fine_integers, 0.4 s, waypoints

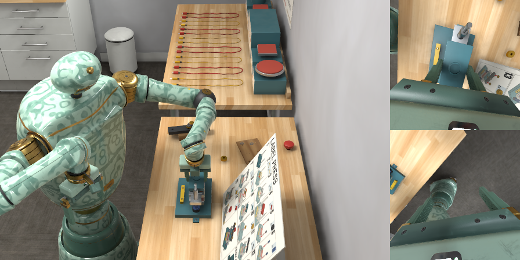R 359 -278 1143, 0 0 -100, 0 -100 0, 110. L 429 192 915, -11 22 -97, 86 51 1, 55. Base. Camera 1171 -887 2147, -45 65 -61, 84 55 -3
35943,-27763,114290,-31414,-2,15,11000,42907,19157,91542,-14479,-25462,-1973,5537,0,0,0

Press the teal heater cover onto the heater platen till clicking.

35934,-27756,114294,-31415,-3,7,11000,42920,19137,90470,-14382,-25281,-2125,4536,-2,-8,2
